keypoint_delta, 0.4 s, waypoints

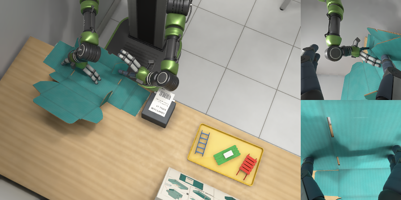R -301 1486 640, -6 99 -13, 89 -1 -45, 126, tips 0 -96 132, 12 96 133, -12 93 135. L -103 1356 635, -87 -6 50, -9 99 -5, 126, tips 0 84 140, 12 -83 142, -12 -83 142. Base. Camera 1489, 2 95 32, 100 -2 0

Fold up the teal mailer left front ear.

R499508502502500500503499501t500507504i500494504m500497502 L519467435538570454461581509t500500500i500500500m500500500 B500500500
